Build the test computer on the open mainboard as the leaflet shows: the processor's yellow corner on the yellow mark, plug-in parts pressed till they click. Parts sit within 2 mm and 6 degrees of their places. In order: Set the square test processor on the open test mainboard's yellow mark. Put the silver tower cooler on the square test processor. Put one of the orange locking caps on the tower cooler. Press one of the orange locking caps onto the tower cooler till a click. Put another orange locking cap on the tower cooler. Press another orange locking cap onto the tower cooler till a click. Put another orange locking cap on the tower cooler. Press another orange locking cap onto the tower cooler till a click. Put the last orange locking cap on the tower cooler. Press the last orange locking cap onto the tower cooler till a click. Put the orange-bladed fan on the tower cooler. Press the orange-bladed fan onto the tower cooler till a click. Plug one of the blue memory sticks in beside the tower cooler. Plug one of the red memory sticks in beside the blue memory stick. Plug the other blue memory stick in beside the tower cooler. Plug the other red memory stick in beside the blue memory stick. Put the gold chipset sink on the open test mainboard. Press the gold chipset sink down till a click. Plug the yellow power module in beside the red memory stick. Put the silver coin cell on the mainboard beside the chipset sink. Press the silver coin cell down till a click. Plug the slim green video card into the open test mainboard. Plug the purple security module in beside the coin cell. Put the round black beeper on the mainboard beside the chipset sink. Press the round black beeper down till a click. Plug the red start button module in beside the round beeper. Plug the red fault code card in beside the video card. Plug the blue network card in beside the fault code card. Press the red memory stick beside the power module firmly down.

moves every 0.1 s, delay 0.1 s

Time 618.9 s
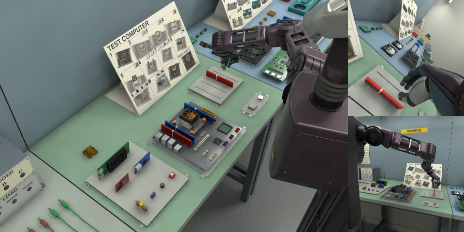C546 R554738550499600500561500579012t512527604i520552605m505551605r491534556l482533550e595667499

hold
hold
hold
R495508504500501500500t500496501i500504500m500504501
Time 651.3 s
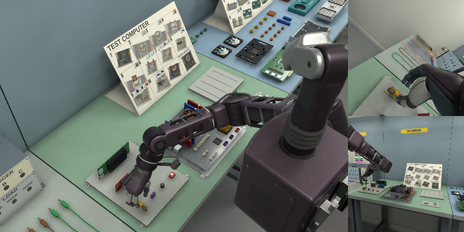C546 R474745399500600500438500421028t513519605i520560606m505560606r491534556l482533550e547693442

R501517499500499500500
R501519499
R500514499
R500508499
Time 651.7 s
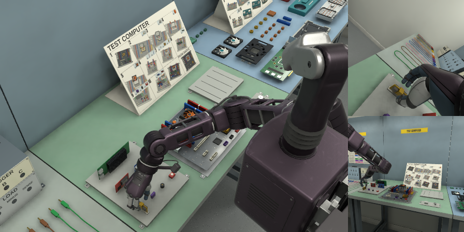C546 R474750399500600500439500421028t513519605i520560606m505560606r491534556l482533550e548695440

hold
R500500499
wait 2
Rt500506500i500493500m500494500
hold
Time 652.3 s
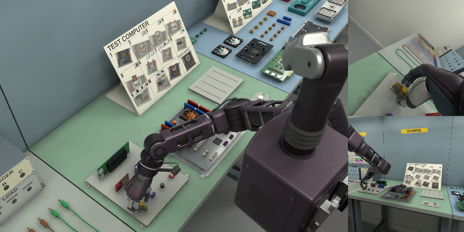C546 R474753399500600500439500421028t513519605i520559606m505560606r491534556l482533550e548696439

Rt500506499i500493499m500494499
Rt500506499i500493499m500494499
Rt500505500i500494500m500494500
hold
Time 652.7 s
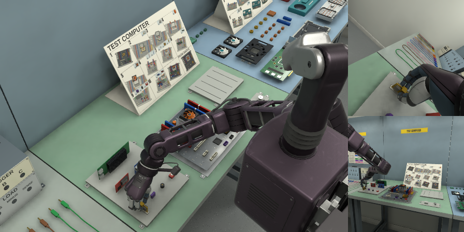C546 R474753399500600500439500421012t513527604i520550605m505552605r491534556l482533550e548696439

Rt500498500i500501500m500495500
Rt500503499i500497499m500499499
Rt501510497i499494498m500497498r500500499l500500499
Rt501516495i499492497m500495497r500500497l501500498
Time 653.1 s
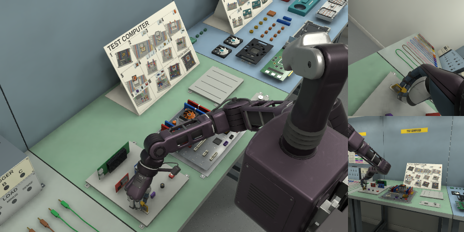C546 R474753399500600500439500421010t513526605i520549606m505549605r491534556l482533550e548696439

R500497499t501517494i498492497m500494497
R500493499i498491497l501500498
R500483500t501515495r500500498l501500498
R501471501m500493497r500500498e500485512
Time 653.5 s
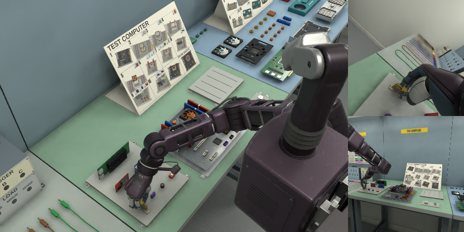C546 R474751399500600500439500421007t513529604i520548606m505549605r491534553l483533548e548696439

R505460508500507500500t502514495r500500498l500500498e508481519
R511451519500519500500e521479526
R519453531500529500500m499493497r500500498l500500498
R525461541499535500500
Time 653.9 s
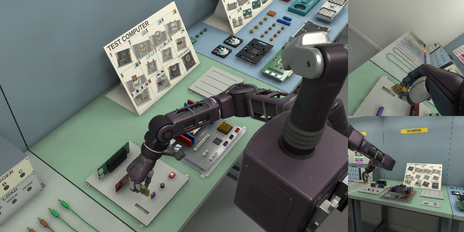C546 R477733404500600501426500432007t513528604i520548606m506549605r492534551l482533546e552689447

R529471548499539500500
R529481551500540500500r500501498l500501499
R529489550500541499500
R528494549500542499500
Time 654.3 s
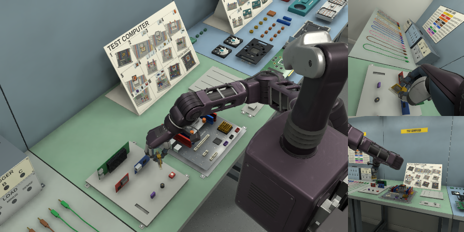C546 R489723425500600500402500481007t513529604i520548606m505549605r492534549l482533544e571684455

R527498546500541500500
R526500546500541500500e528496502
R526501545500542499500e521484507
R525500545500542499500e514475510
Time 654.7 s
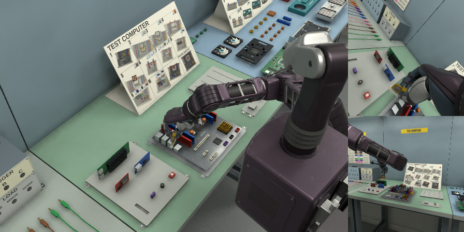C546 R499722442500600500406500533007t513529604i520548606m505549605r492535548l482534544e586684457

R525500544500541499500e510471511
R526500545500542500500e505470510
R526500546500542500500e500463511
R527500547500541499500e494452512
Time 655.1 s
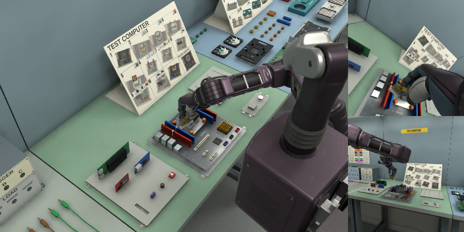C546 R512722464500600499447500585007t513529604i520548606m505549605r492535548l482534544e590673461

R528501548501541499500e491453510
R528503549501541500500e488466505
R528510549500541500500e485477503
R529520550500541499500e478485502
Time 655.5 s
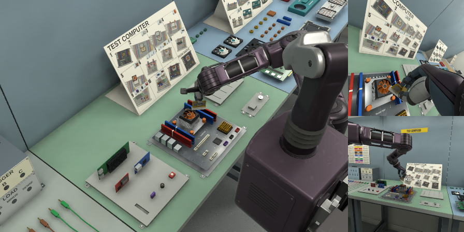C546 R523723485500600500503500600007t513529604i520548606m505549605r492535548l482534544e587656465

R526530544500538499500e475500500
R520539535501534500500e473517498
R511543520501525500500e473528496
R505539507500517499500
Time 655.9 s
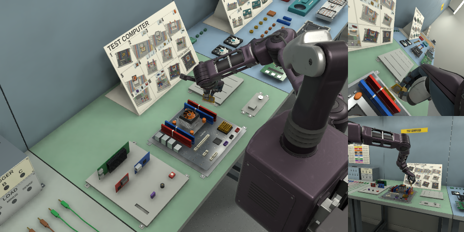C546 R533734501500600500548500588007t513529604i520548606m505549605r492535548l482534544e578654465

R501525500500509500500
R500512497
hold
R500500498
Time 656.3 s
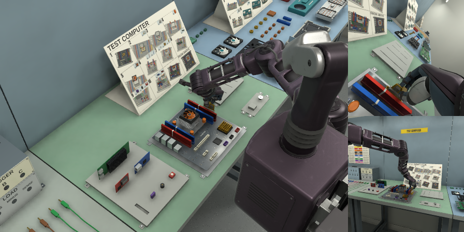C546 R534745503500600500562500579007t513529604i520548606m505549605r492535548l482534544e572663463

hold
hold
R499500499501501500500
R499502500501502501500
R499504500t503514495r500501499l500501499
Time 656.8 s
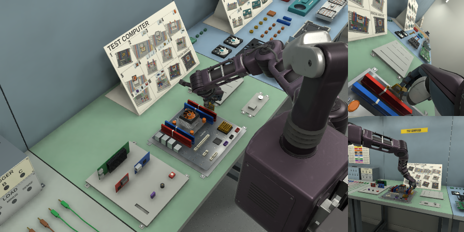C546 R534746503500600500562500578007t513529604i520548606m505549605r492535548l482534544e571663463

R500504499
R500504499
R500504499
R500504498
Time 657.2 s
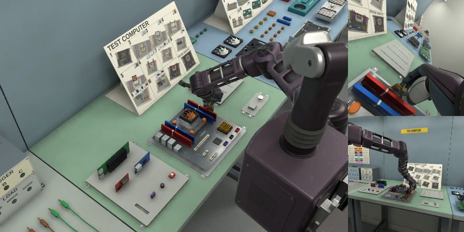C546 R534747504499600501563500578007t513528604i520548606m505548605r492535547l482535543e571665463

R500504498
R500504498
hold
hold
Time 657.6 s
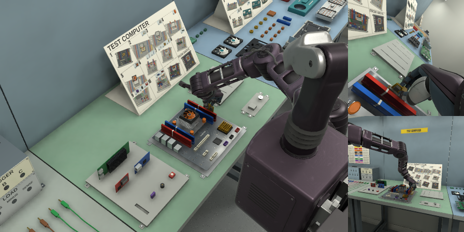C546 R534748504499600501563500578007t514529604i520548606m505548605r492535547l482535543e570665462

R500505499501498501500t503526489i497484493m499488494l500500501
R500508498501496502500t506540475i495476487m499481488r500500501
R500510498501496501500t508545467i494473484m498478486
R500511498m499478486r500501500
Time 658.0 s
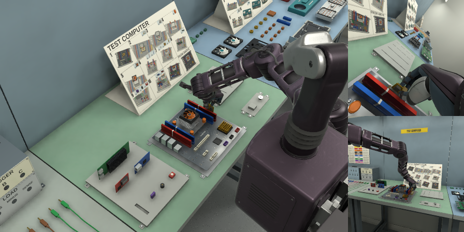C546 R534749504497600502561500579006t513529604i520548606m505548604r492535547l481535543e571665463

R500512498i494473483l500500499
R500511498
R500514498499500500500t508544466i494474485m498477485r500500499
R500515498
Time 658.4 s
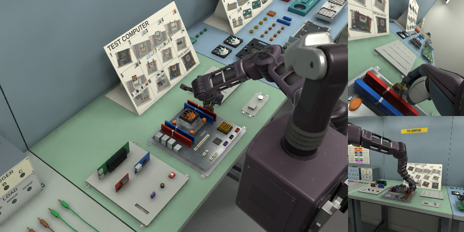C546 R534750504497600503560499580005t514530604i520548605m505548604r492536548l481535543e571666462

R500515498
hold
R500511499
R499506499
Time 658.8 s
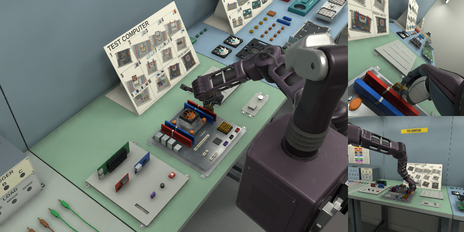C546 R534750503496600504560499580005t514530604i520548605m506548604r492536547l481535543e571667462

R499503499
R499501499
R499501499
R499501499
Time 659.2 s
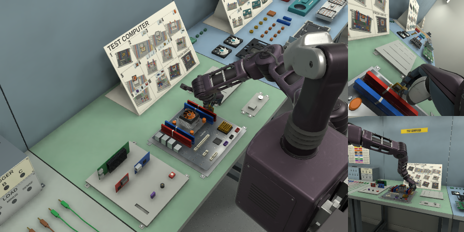C546 R534750503497600503560500580005t514530604i520548605m506548604r492536547l481535543e572666463

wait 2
R500500500t503527487i497486494m499487493
R501500501t501500500i500499500m500499500
R500498501t500498500i500502500m499502500
R499496500m499502500
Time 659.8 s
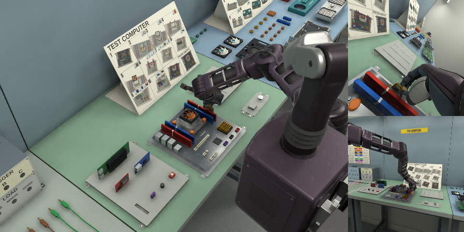C546 R534750504497600502560500580007t514529604i520548606m508548605r492536547l481535543e572666463

R499491499m499501500e501492502
R500487499e501490503
R500488498t499505499i499497499m499499500r500498508l501498507
R500492498t500514496i498493498m499494498r500498506l501498506
